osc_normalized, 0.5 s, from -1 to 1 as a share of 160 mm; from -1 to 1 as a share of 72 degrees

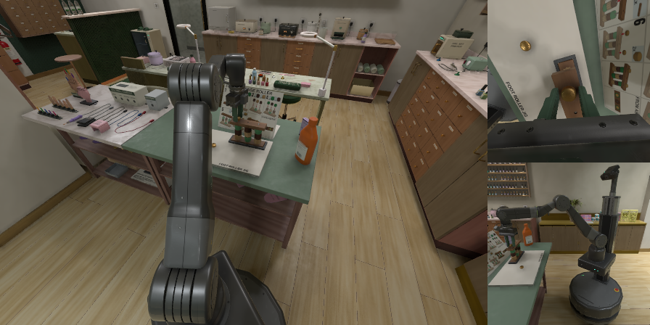R 583 -430 152, 0 0 -100, 47 -88 0, 33. Base. Head -32 43. Camera -97 -45 594, 62 -38 -68, -52 -85 0

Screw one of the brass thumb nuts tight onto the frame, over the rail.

[-0.001, 0.002, -0.003, 0.000, 0.001, 0.789, 0.41, 0.000, 0.000, 0.000, 0.000, 0.000]
